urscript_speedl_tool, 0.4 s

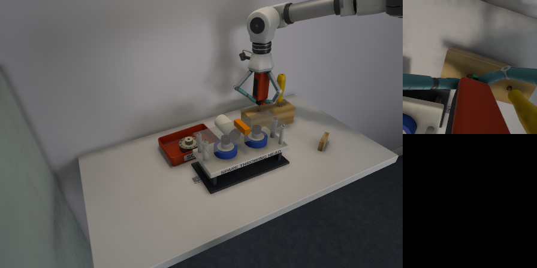R 188 497 855, 4 100 -1, 98 -4 18, 25, tips 0 -18 165, 18 8 167, -14 13 167. Base. Camera 586, -3 58 81, 100 4 0

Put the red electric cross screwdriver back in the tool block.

speedl(in_tool([0.000, -0.001, 0.010, 0.00, 0.00, 0.00]), a=5)
rq_move(240)
set_thumb([0.000, -0.015, 0.011])
set_index([0.016, 0.006, 0.015])
set_middle([-0.014, 0.010, 0.015])
set_base([0.000, 0.000, 0.000])
